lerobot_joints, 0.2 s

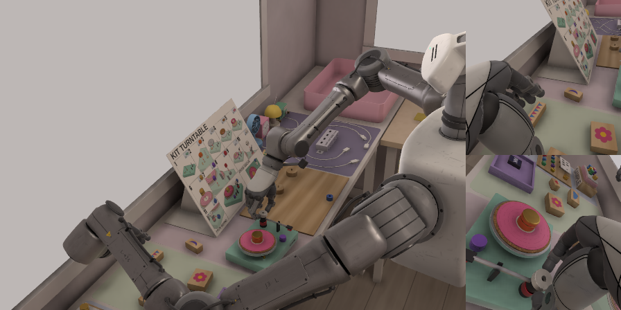R joints 76 51 -98 106 92 -26 -20, 593 -90 75, 1 0 -100, 13 99 0, 15, tips 16 28 123, 18 73 123, 7 47 80, -11 43 71. L joints 39 48 -18 77 98 -78 -18, 676 314 166, -29 -42 -86, -74 67 -7, 104, tips 9 10 133, 25 -112 135, 7 -113 135, -11 -113 131. Torso joints 740. Base. Camera -202 1037 1114, 53 -67 -51, -80 -60 -5
{"right_j1.pos": 75.9, "right_j2.pos": 51.1, "right_j3.pos": -98.2, "right_j4.pos": 105.8, "right_j5.pos": 91.9, "right_j6.pos": -25.5, "right_j7.pos": -20.1, "right_grip.pos": 15, "right_thumb_x.pos": 16.0, "right_thumb_y.pos": 28.5, "right_thumb_z.pos": 122.7, "right_index_x.pos": 17.6, "right_index_y.pos": 72.6, "right_index_z.pos": 123.3, "right_middle_x.pos": 6.8, "right_middle_y.pos": 47.3, "right_middle_z.pos": 79.7, "right_ring_x.pos": -10.7, "right_ring_y.pos": 43.4, "right_ring_z.pos": 71.0, "left_j1.pos": 39.4, "left_j2.pos": 48.4, "left_j3.pos": -18.2, "left_j4.pos": 77.3, "left_j5.pos": 97.9, "left_j6.pos": -78.3, "left_j7.pos": -17.7, "left_grip.pos": 100, "left_thumb_x.pos": 8.8, "left_thumb_y.pos": 9.9, "left_thumb_z.pos": 133.1, "left_index_x.pos": 24.9, "left_index_y.pos": -112.5, "left_index_z.pos": 134.8, "left_middle_x.pos": 6.5, "left_middle_y.pos": -112.5, "left_middle_z.pos": 135.3, "left_ring_x.pos": -11.4, "left_ring_y.pos": -113.3, "left_ring_z.pos": 131.3, "t1.pos": 740.1, "forward.pos": 0.0, "left.pos": 0.0, "turn_left.pos": 0.0}

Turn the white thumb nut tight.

{"right_j1.pos": 73.0, "right_j2.pos": 48.0, "right_j3.pos": -88.7, "right_j4.pos": 97.7, "right_j5.pos": 111.8, "right_j6.pos": -40.8, "right_j7.pos": -52.4, "right_grip.pos": 15, "right_thumb_x.pos": 15.5, "right_thumb_y.pos": 28.5, "right_thumb_z.pos": 122.6, "right_index_x.pos": 17.3, "right_index_y.pos": 72.3, "right_index_z.pos": 123.2, "right_middle_x.pos": 6.8, "right_middle_y.pos": 47.5, "right_middle_z.pos": 80.1, "right_ring_x.pos": -10.7, "right_ring_y.pos": 43.5, "right_ring_z.pos": 71.0, "left_j1.pos": 39.4, "left_j2.pos": 48.4, "left_j3.pos": -18.2, "left_j4.pos": 77.2, "left_j5.pos": 97.9, "left_j6.pos": -78.4, "left_j7.pos": -17.7, "left_grip.pos": 100, "left_thumb_x.pos": 8.8, "left_thumb_y.pos": 9.9, "left_thumb_z.pos": 133.1, "left_index_x.pos": 24.9, "left_index_y.pos": -112.5, "left_index_z.pos": 134.8, "left_middle_x.pos": 6.5, "left_middle_y.pos": -112.5, "left_middle_z.pos": 135.3, "left_ring_x.pos": -11.4, "left_ring_y.pos": -113.3, "left_ring_z.pos": 131.3, "t1.pos": 740.1, "forward.pos": 0.0, "left.pos": -0.1, "turn_left.pos": 0.0}
